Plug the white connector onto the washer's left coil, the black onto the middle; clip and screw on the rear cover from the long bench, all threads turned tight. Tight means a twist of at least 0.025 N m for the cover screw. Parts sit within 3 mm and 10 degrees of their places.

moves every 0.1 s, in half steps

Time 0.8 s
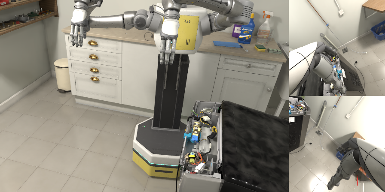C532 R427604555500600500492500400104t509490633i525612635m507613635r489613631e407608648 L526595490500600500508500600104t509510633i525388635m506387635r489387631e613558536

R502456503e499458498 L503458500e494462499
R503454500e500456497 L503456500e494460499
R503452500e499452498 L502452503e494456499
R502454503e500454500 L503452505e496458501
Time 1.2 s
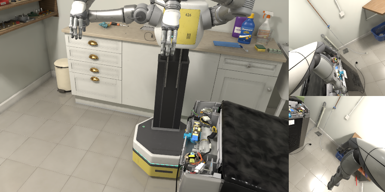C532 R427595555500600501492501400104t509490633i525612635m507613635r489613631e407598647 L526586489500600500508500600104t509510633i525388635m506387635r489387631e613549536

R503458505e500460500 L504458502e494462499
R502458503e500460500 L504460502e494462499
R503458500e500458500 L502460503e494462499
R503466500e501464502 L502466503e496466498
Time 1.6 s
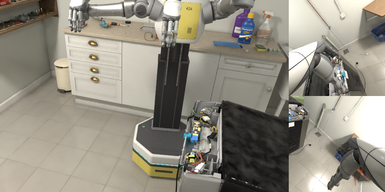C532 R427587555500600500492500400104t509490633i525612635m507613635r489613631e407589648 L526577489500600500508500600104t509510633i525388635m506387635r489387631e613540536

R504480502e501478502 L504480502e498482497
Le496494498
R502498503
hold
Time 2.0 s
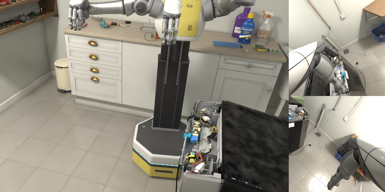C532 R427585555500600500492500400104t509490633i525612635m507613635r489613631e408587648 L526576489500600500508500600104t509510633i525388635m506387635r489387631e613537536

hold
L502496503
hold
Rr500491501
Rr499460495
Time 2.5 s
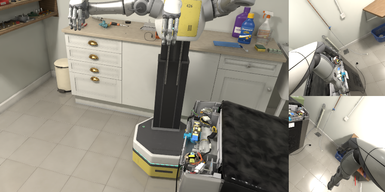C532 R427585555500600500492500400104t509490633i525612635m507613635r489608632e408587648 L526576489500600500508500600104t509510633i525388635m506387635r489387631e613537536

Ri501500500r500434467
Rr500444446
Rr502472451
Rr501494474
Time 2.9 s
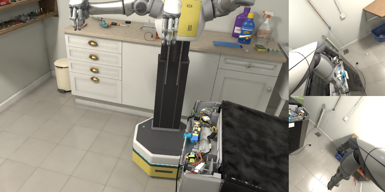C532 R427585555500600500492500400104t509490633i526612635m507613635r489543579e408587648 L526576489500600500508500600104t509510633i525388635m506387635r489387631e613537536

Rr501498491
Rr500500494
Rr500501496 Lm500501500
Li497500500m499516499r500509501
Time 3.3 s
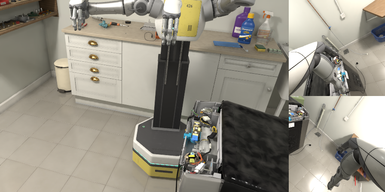C532 R427585555500600500492500400104t509490633i526612635m507613635r489543572e408587648 L526576489500600500508500600104t509510633i525388635m506388635r489387631e613537536

Li494500500m498543486r499540495
Li493500500m500559462r500566467
Li494500500m501546449r500557446
Lm502522460r502528451
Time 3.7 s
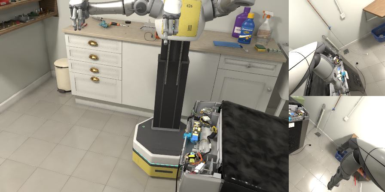C532 R427585555500600500492500400104t509490633i526612635m507613635r489543571e408587648 L526576489500600500508500600074t509510633i517388634m506451591r488456590e613537536

Lr501506474
Lr501500490
Lr500500494
Lr500499496
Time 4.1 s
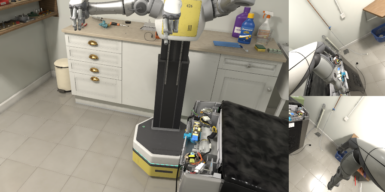C532 R427585555500600500492500400104t509490633i526612635m507613635r489543571e408587648 L526576489500600500508500600073t509510633i516388634m506453581r489457572e613537536

hold
B501497503
B502493506
B503489510
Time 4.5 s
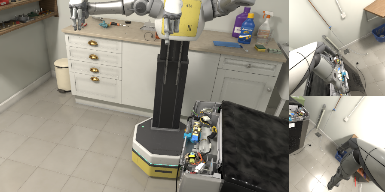C532 R427585553500600500493500400104t509490633i526612635m507613635r489543571e406587646 L527576489500600500507500600073t509510633i516388634m506453581r489456571e613537536

B503485513
B505481517
B506477520
B507474524
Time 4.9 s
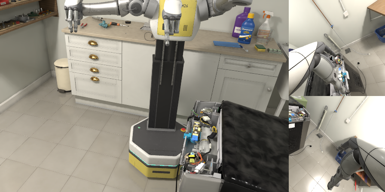C532 R423585544500600500498500400104t509490633i526612635m507613635r489543571e399587638 L526576485500600500502500600073t509510633i516388634m506453581r489456571e610537537

B508470527
B509466531
B510463533
B511460536
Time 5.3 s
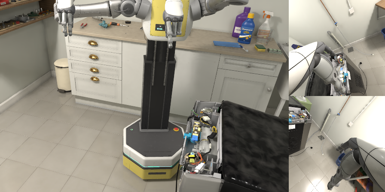C532 R419585529500600500508500400104t509490633i526612635m507613635r489543571e387587620 L527576480500600500492500600073t509510633i516388634m506453581r489456571e606537539

B512457539
B513453543
B514451545
B515449547
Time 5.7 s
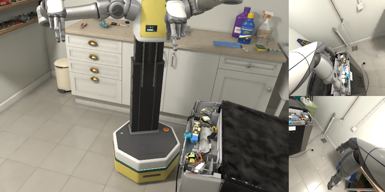C532 R416585507500600500520500402104t509490633i526612635m507613635r489543571e373587595 L529576472500600500480500598073t509510633i516388634m506453581r489456571e601537541

B516446549
B516444551
B517442553
B517440554
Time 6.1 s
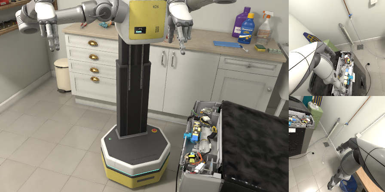C532 R415585481500600500535500406104t509490633i526612635m507613635r489543571e360587561 L533576463500600500465500594073t509510633i516388634m506453581r489456571e593537542

B518438556
B518438557
B519437558
B519436558
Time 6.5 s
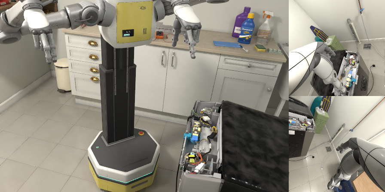C532 R420585452500600500550500413104t509490633i526612635m507613635r489543571e352587522 L539576454500600500450500587073t509510633i516388634m506453581r489456571e585537542

B519435559
B519435559
B520434559
B520435559
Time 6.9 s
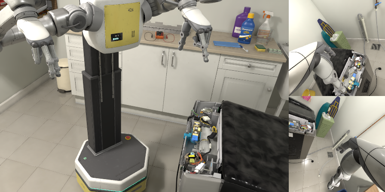C532 R429585423500600500564500423104t509490633i526612635m507613635r489543571e350587480 L546576446500600500436500577073t509510633i516388634m506453581r489456571e576537540

B519436559
B519436558
B518437557
B518439556
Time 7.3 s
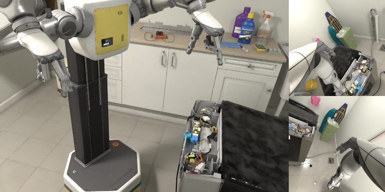C532 R443585396500600500576501436104t509490633i526612635m507613635r489543571e355587440 L554576439500600500424500564073t509510633i516388634m506453581r489456571e568537538

B518440555
B517442553
B517443552
B516446550
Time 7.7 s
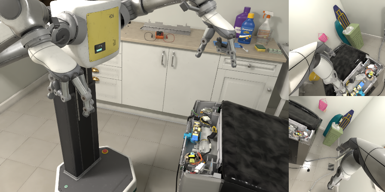C532 R460585375499600500586501448104t509490633i526612635m507613635r489543571e366587403 L563576434500600500414500552073t509510633i516388634m506453581r489456571e561537534

B515448547
B514451545
B513453542
B512456540
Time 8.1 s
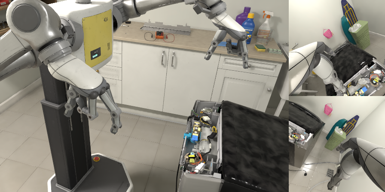C532 R476585359499600500592501460104t509490633i526612635m507613635r489543571e380587374 L571576432500600500408500540073t509510633i516388634m506453581r489456571e556537530

B511459537
B510463534
B509466530
B508469528
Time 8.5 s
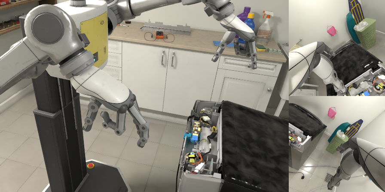C532 R490585349499600500595501469104t509490633i526612635m507613635r489543571e393587354 L577576430500600500405500531073t509510633i516388634m506453581r489456571e552537526

B507473525
B506477521
B505480517
B504484514
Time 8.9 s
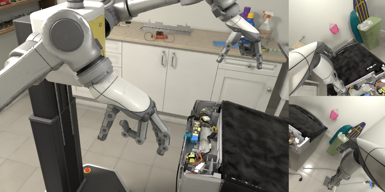C532 R498585343499600500597501475104t509490633i526612635m507613635r489543571e402587341 L580576429500600500403500525073t509510633i516388634m506453581r489456571e550537524

B503488511
B502493507
hold
hold
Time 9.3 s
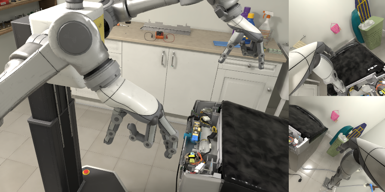C532 R501585342499600500597501476104t509490633i526612635m507613635r489543571e406587337 L581576429500600500403500524073t509510633i516388634m506453581r489456571e549537523

hold
hold
hold
hold
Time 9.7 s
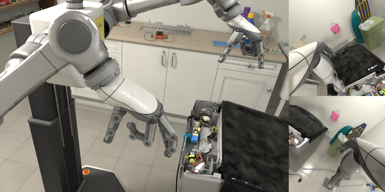C532 R501585342500600500597500476104t509490633i526612635m507613635r489543571e406587338 L581576430500600500403500524073t509510633i516388634m506453581r489456571e549537523

hold
hold
hold
L492502503495500503500
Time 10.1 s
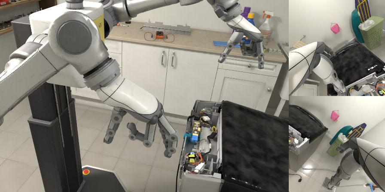C532 R501585342500600500597500476104t509490633i526612635m507613635r489543571e406587338 L581576430500600500403500524073t509510633i516388634m506453581r489456571e549537523

L486508498490500510500
L475514493485498518500e507520507
L466518490477496526500e511524512
L455520488471494535500e515536521
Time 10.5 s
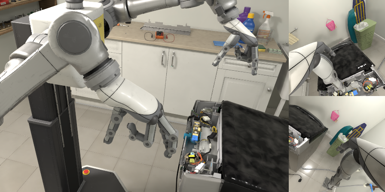C532 R501585342500600500597500476104t509490633i526612635m507613635r489543571e406587338 L575580426485598486403488522073t509510633i516388634m506453581r489456571e551540525

L444516486465492544500e517546525
L435510484459490553500e519556531
L429498486454486564500e519562541
L428482492452480575500e518568546
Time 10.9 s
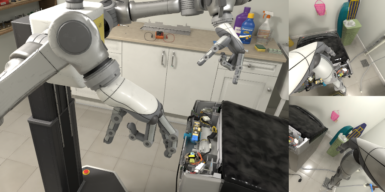C532 R501585342500600500597500476104t509490633i526612635m507613635r489543571e406587338 L560580421452576457412457522073t509510633i516388634m506453581r489456571e555551533

L434462500450474586500e516576550
L442442511450470596500e512586560
L458426524452468606500e507590566
L480410541455466617500e501594568
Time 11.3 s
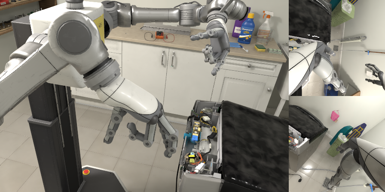C532 R501585342500600500597500476104t509490633i526612635m507613635r489543571e406587338 L549565422434513426453417528073t509510633i516388634m506453581r489456571e557566546

L508402560458466629500e494598572
L538402579463468638500e485600579
L568416597467470645500e476604580
L593432616471474650500e466600585
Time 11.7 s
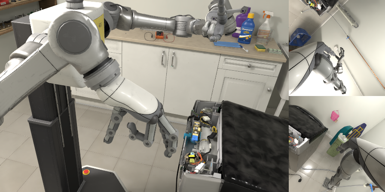C532 R501585342500600500597500476104t509490633i526612635m507613635r489543571e406587338 L561543439479444420533419548073t509510633i516388634m506453581r489456571e554585563

L611460627474482655500e456600584
L622490637475488659500e448594583
L623524641474492662500e439588584
L616560641473498660500e432582584
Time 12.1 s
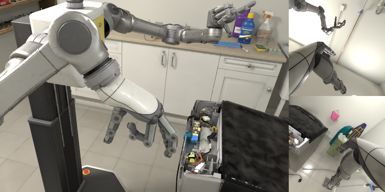C532 R501585342500600500597500476104t509490633i526612635m507613635r489543571e406587338 L589544467554452431579501561073t509510633i516388634m506453581r489456571e543602583

L602588639474500658500e426570583
L590608632477492653500e426554579
L572618620485482640500
L548626608495478626500e437518566
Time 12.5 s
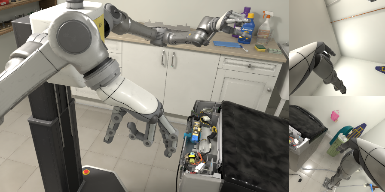C532 R501585342500600500597500476104t509490633i526612635m507613635r489543571e406587338 L608569494577518438530575559073t509510633i516388634m506453581r489456571e528611600

L519626594505476611500e445502561
L492624583511478600500e450494554
L471616577516478589500e457490547
L454606571522480577500e464484540
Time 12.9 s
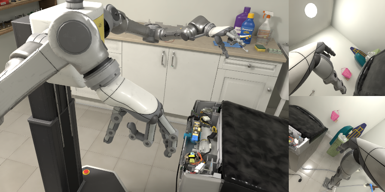C532 R501585342500600500597500476104t509490633i526612635m507613635r489543571e406587338 L604597511554570452467569564073t509510633i516388634m506453581r489456571e517611613

L448588568527482564500e472478534
L445572565532484553500e479472529
L443562562532486546500e486472522
L444552559530490540500e486470522
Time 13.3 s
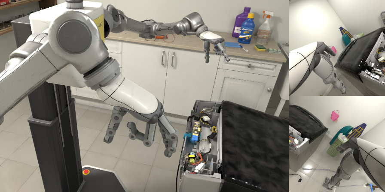C532 R501585342500600500597500476104t509490633i526612635m507613635r489543571e406587338 L592614525527593474439537570073t509510633i516388634m506453581r489456571e511607619

L444542556530492535500e490474517
L447532549528492529500e494480512
L452526543524494524500e495482511
L460520538519496521500e495482511
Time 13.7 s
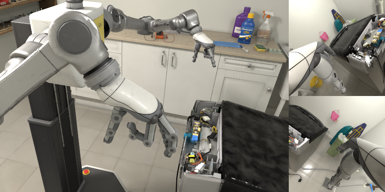C532 R501585342500600500597500476104t509490633i526612635m507613635r489543571e406587338 L580621536508599492430511571073t509510633i516388634m506453581r489456571e507603623

L467514533517496517500e497486507
L474508523512498511500e500492503
L485504513507500507500e501494502
Le503496500
